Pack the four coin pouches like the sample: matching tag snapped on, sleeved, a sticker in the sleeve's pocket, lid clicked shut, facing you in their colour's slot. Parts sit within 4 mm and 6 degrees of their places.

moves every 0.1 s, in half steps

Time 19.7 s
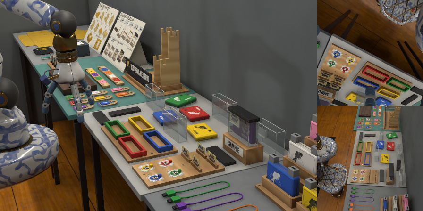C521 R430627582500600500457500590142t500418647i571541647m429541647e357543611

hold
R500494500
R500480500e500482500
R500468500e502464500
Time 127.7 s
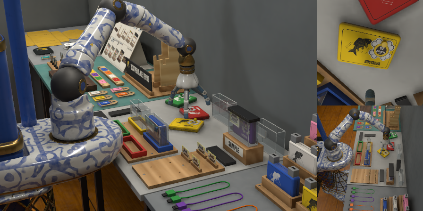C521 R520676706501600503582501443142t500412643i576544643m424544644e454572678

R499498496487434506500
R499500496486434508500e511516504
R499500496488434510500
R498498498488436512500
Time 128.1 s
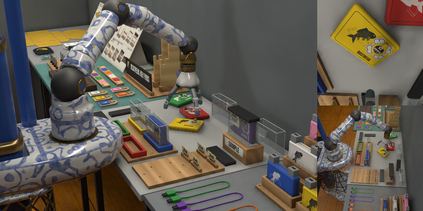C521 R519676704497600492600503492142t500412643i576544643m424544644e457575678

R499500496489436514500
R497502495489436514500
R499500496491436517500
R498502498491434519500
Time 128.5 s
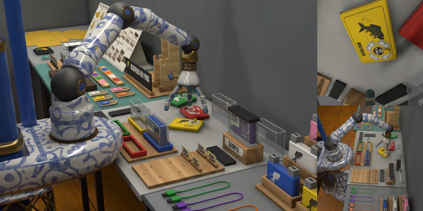C521 R519676703492598481590515540142t500412643i576544643m424544644e461578678

R499504496492436521500
R499502496494438523500
R499504496494440523500
R498504498494444521500e511524506
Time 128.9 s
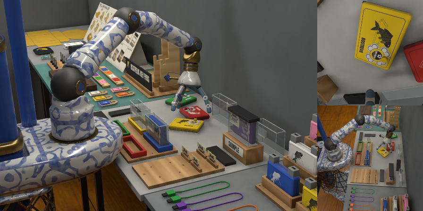C521 R518676702488595470557531576142t500412643i576544643m424544644e466583677

R496506497495456517500
R498504498498472514500
R500502498499486508500
hold
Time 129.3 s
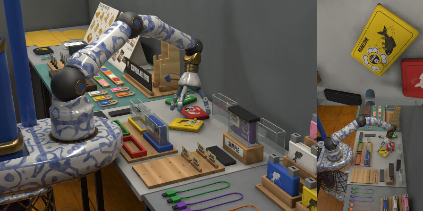C521 R518677701486593465534538586142t500412643i576544643m424544644e467587678

hold
R500512500
R500524500
R498528500
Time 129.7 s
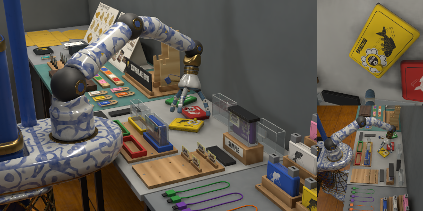C521 R518680701486593465534538586142t500412643i576544643m424544644e468588679

R498528500
R500526500
R500522500
R500516500
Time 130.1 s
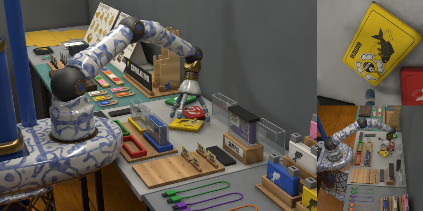C521 R518686701486592465534538586142t500412643i576544643m424544644e469591679

R500510500
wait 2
R500500500
hold
Rt500504503i497499502m504498503
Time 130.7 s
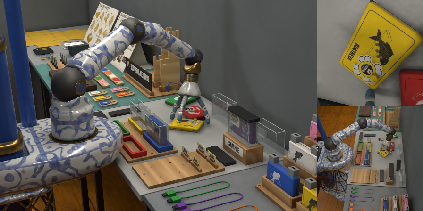C521 R518687702486593465534538586142t500412643i576544643m424544644e469592680

R500500498t500510503i493496503m509495503
R500502498t500513502i489494503m513492502
R500502500t500510501i490494502m511493501
R500502500t500503500m504498500
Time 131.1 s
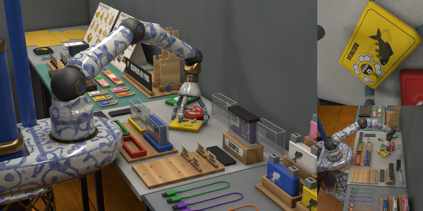C521 R518688702486593465534538586136t500426647i568538646m434536646e469592680

R500504500i500501501m498502501
Rt500502500
R500504500t500508500
R500504500t500510500
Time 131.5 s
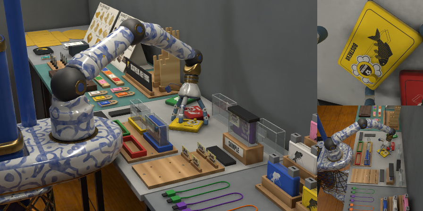C521 R518688702486593465534538586137t500430647i570540646m431539647e469593680

Rt500499501i494497502m505498502
R500502498
R498504498m505498501
Rt500499500
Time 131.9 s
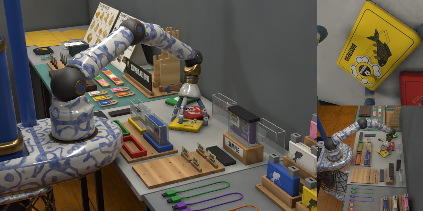C521 R518689702486593465534538586137t500428648i568538647m432538647e469593680

R498494498500500500500
R499482496
R497472491
R494464487
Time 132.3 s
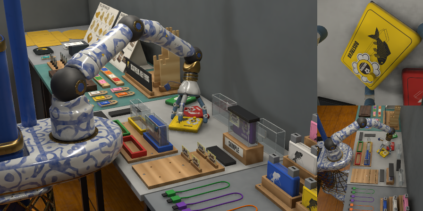C521 R518686700487593465534537586136t500428648i568538647m433538647e468590679

R491458480
R489456472500500500500
R486460463
R485464459
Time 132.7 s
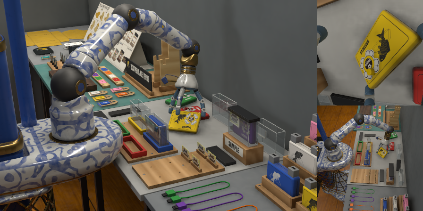C521 R515676693487593466534537587135t500428648i568538647m433538647e465579675

R481470456
R481476456e478460486
R485484461
R487492469
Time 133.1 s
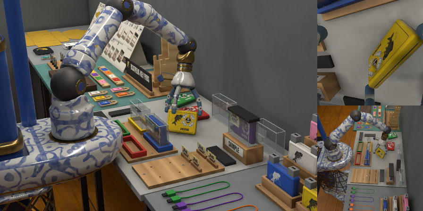C521 R511671684487593466534537587134t500428648i567537647m433537647e461570672

R493498482
hold
R500500500
hold
hold
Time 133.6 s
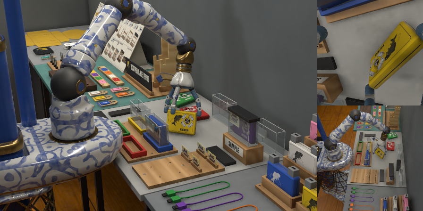C521 R510671683487593465534537586134t500428648i567537647m433537647e460568671

hold
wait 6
R500496500
R500490500
R500484500
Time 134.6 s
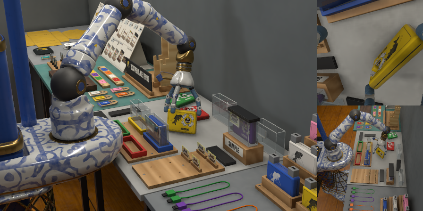C521 R510670683486593465534537586134t500428648i567537647m434537647e460568671

R500476500
R498460500
R492444501502504498500
R477428504505510495500
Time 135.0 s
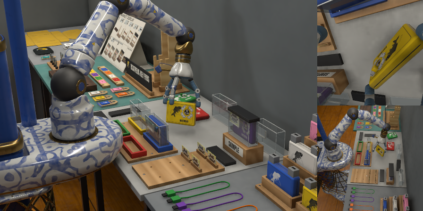C521 R509660683487593467537536586134t500428648i567537647m434537647e457563668

R460418509505518493500
R437416513508530489500
R416418518513538486500
R397432520517546485500
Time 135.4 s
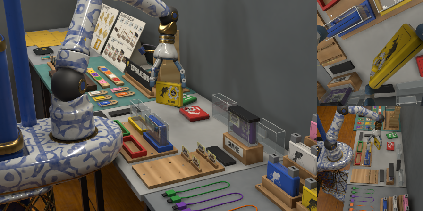C521 R493642687490597478560523577134t500428648i567537647m434537647e443549657

R388450523519552487500
R392472524518550489500
R401490521518546493500
R420508516515538497500
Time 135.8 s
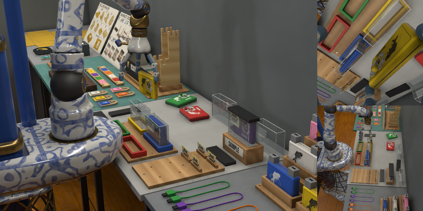C521 R470637692493600495585508552134t500428648i567537647m434537647e430539640

R441520512513528498500
R466524508508516499500
R486522501502508500500
R496514499
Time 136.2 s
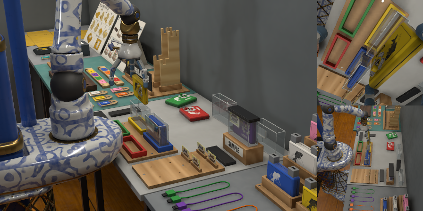C521 R464641693494600500590506543134t500428648i567537647m434537647e428537636

hold
R500498500
hold
hold
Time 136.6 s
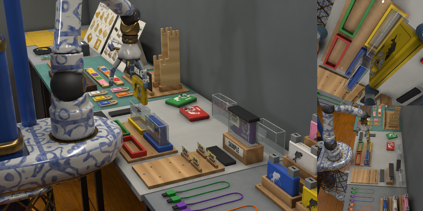C521 R464642693493600500590506542134t500428648i567537647m434537647e428538636

hold
hold
hold
hold
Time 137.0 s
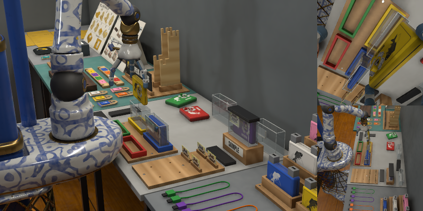C521 R464642693493600500590506542134t500428648i567537647m434537647e428538636

hold
hold
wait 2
R499508504502500502500
R499514506501500504500
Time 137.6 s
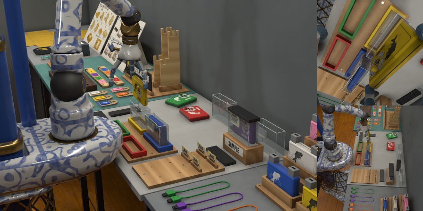C521 R464643694492600501590507542134t500428648i567537647m434537647e428538637

R499518504
R500516500
R503510496
R503508496498500500500
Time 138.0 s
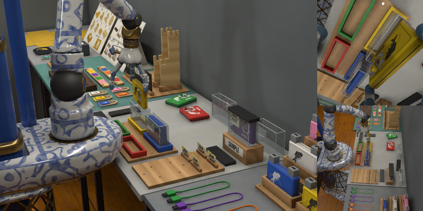C521 R464646694491600501590508542134t500428648i567537647m434537647e428539639

R502516502494500497500
R501524508491500496500
R503532509e497516540
R503538507498500502500
